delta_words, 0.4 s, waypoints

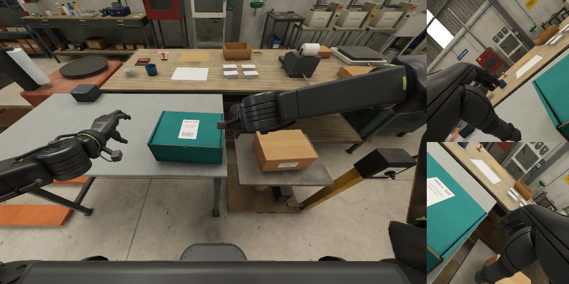R 73 336 354, -2 98 17, -8 -17 98, 70, tips 13 -2 105, 18 81 105, 4 80 105, -11 81 102, -23 82 89. L -299 345 346, 0 82 57, -1 57 -82, 70, tips 13 2 105, 20 -80 105, 5 -80 105, -8 -34 55, -18 -33 50. Base. Head 0 50. Camera 577, 0 77 64, 100 0 0

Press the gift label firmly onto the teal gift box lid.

done
